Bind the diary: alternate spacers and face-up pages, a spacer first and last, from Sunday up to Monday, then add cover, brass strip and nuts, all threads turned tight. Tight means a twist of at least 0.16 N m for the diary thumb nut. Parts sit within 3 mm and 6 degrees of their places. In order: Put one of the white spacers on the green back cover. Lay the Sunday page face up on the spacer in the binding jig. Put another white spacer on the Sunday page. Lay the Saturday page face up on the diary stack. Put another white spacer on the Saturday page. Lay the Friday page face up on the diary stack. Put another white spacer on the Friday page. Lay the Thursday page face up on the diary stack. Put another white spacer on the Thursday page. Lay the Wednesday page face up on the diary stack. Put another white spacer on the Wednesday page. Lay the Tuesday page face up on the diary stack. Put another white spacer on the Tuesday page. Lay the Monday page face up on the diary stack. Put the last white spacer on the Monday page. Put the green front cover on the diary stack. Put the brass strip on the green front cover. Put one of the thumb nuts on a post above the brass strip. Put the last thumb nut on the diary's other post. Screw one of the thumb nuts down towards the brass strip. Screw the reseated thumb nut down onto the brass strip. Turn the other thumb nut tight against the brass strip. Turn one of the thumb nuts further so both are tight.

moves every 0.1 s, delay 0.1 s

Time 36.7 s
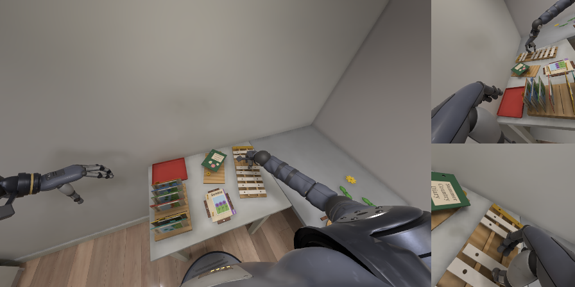C547 R551679374500600500499500600028t515525625i523568625m506569625r490540566l479539559e598613286 L393622309523597508436521426096t515512623i521394624m504394625r487393622l472396602e366568212

hold
hold
R500505499
R500510499501499500500
R500512499
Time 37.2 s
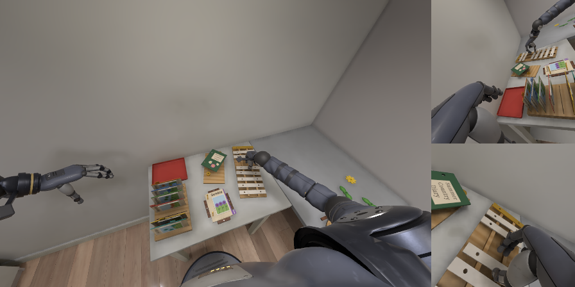C547 R551680373500600500499500600028t515525625i523568625m506569625r490540566l479539559e598614285 L393622309523597508436521426096t515512623i521394624m504394625r487393622l472396602e366568212

R500511500
R500509501
R500506501
R500503501
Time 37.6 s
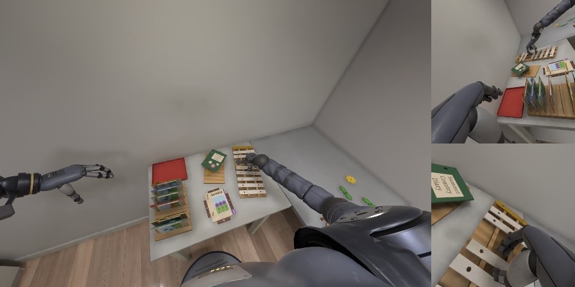C547 R551685374500600500499500600028t515525625i523568625m506569625r490540566l479539559e596615285 L393622309523597508436521426096t515512623i521394624m504394625r487393622l472396602e366568212

R500501500
R500500500
Rt500506500i500496500m500495500
Rt500507500i500495500
Rt500506500i500495500m500494500
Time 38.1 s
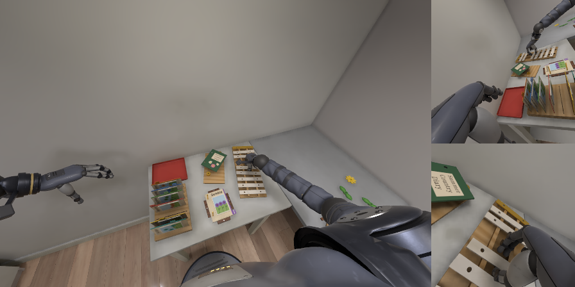C547 R551685374500600500499500600026t515526625i523567625m506568626r490540566l479539559e596616285 L393622309523597508436521426096t515512623i521394624m504394625r487393622l472396602e366568212

Ri500495500m500494500
Rt500503499i500498499m500499499
Rt501508498i500498499m500498499r500500498l500500498
Rr500500497
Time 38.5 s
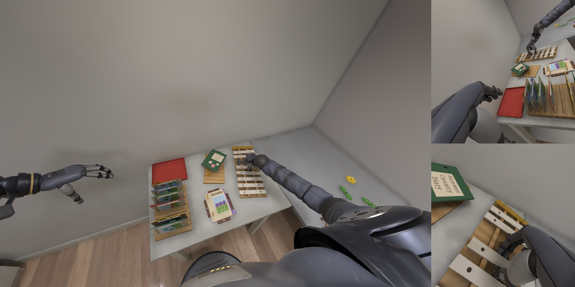C547 R551685374500600500499500600018t515529625i524563626m506563626r490540566l479539559e596615285 L393622309523597508436521426096t515512623i521394624m504394625r487393622l472396602e366568212

Rt501508498i500497499m500497499r500500497l501500497
Ri499496499m500496498r500500497
Rr500500497l500500498
hold
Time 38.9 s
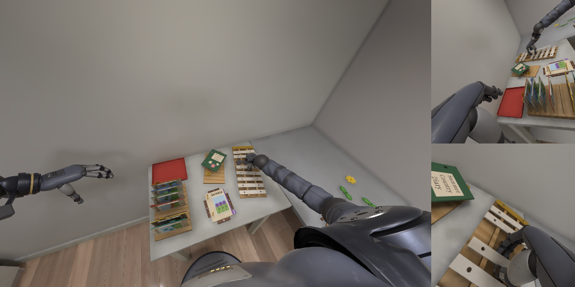C547 R551685374500600500499500600017t515531625i524564625m507564626r490540562l479539556e596615285 L393622309523597508436521426096t515512623i521394624m504394625r487393622l472396602e366568212

R500498500i500496499r500501498l500501498
R500491499
R498482498500499500500
R493477492500493500500
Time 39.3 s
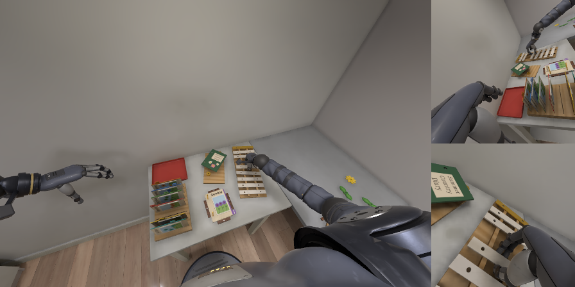C547 R551684374500600500499500600017t515531625i524563625m507563625r490541560l479540554e596615285 L393622309523597508436521426096t515512623i521394624m504394625r487393622l472396602e366568212

R486476485500486500500
R483478481499483500500
R481480480499482500500
R481483479500481500500
